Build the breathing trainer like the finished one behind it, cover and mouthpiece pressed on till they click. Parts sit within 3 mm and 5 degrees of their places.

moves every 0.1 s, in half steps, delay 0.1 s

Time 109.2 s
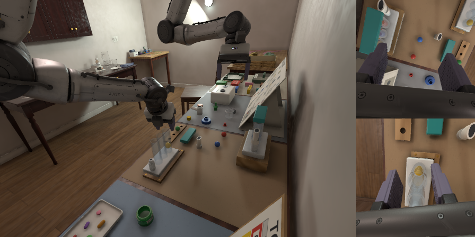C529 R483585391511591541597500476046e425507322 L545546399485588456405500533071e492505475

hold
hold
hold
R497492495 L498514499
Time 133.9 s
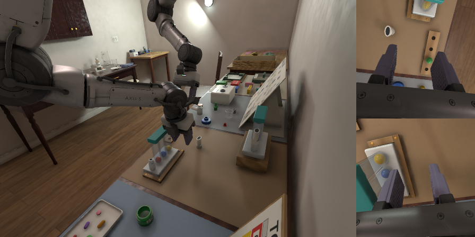C529 R502592379511597520587500450042e434514329 L505567417480590462412500547054e484483497

R552536575495502503500e561530582 L565482588e569464576
R548534571495502503500e562522575 L561484582e569462570
R539526556495502503500e552516559 L550488565e559466554
R528516539496500502500e539508540 L534490547e545474537
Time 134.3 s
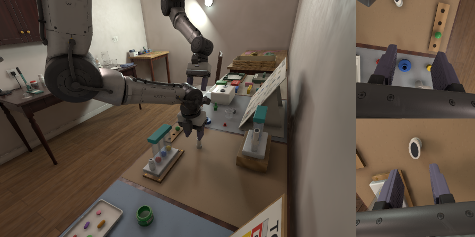C529 R512599394509598516586501449042e447519345 L518563434480590462412500547054e498475511

R512508517 L515496523
L505500507
R498502499
hold
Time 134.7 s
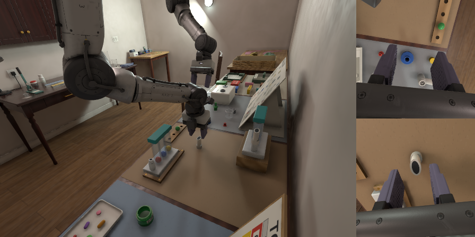C529 R514600396509599515586500449042e449519347 L521563436480590462412500547054e502473514

R502502501
R500514500
R500530500
R500538500
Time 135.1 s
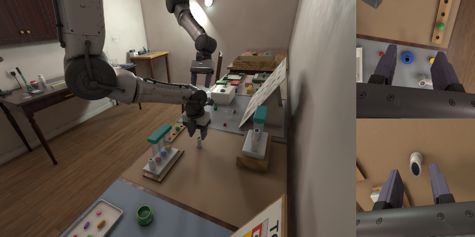C529 R514603396509598515586500449042e451519348 L520563437480590462412500547054e501473514

R500538500
R500534497
R501526498
R500514500
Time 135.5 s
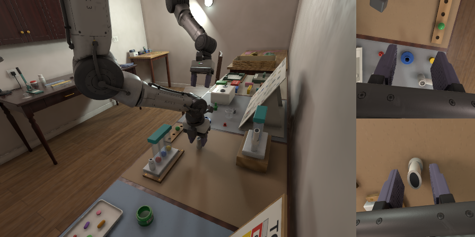C529 R514610396509598515586500449042e454520349 L521563437480590462412500547054e501473514

hold
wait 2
R500500500500500500472
hold
hold
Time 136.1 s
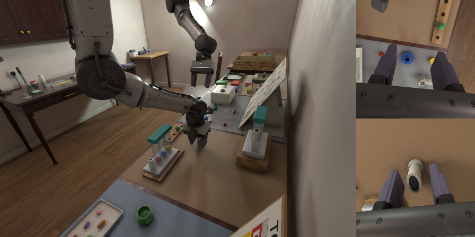C529 R514611396509598515586500449042e455520349 L520563437480590462412500547054e501473514

hold
hold
hold
hold
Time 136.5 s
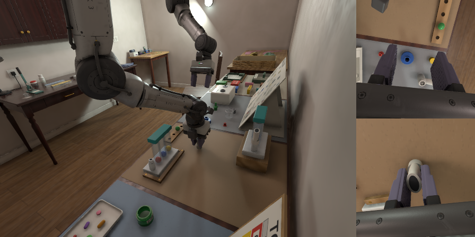C529 R514611396509598515586500449017e455520349 L521563437480590462412500547054e501473514

hold
R497490497500500500495
R492470491
R479456472
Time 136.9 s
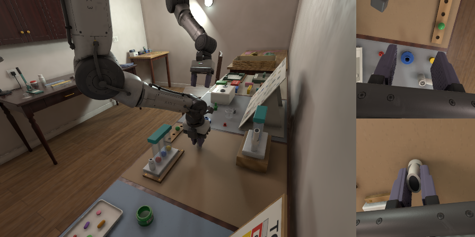C529 R513608396509598515586500449017e452520348 L521563437480590462412500547054e501473514

R465454448
R451456428500498500500
R447460420
R444462420500498500500e436472423
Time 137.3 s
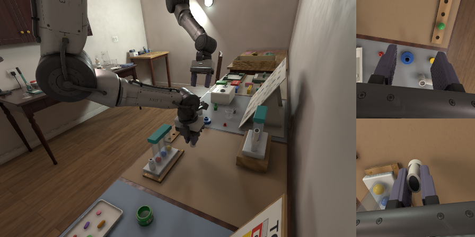C529 R502597380508598516587500450017e438516337 L520563437480590462412500547054e501473514

R444464420500498500500e443468419
R444464417e444462420
R444462417500498500500e446456421
R442464423500496500500e449452424
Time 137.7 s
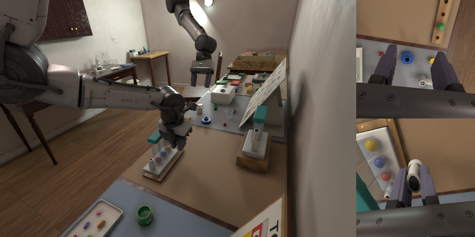C529 R492590365508598516587500451017e426508320 L520563437480590462412500547054e501473514

R435466428e451446428
R427478457e453446450
R416494498e455454486
R424510528e463470516
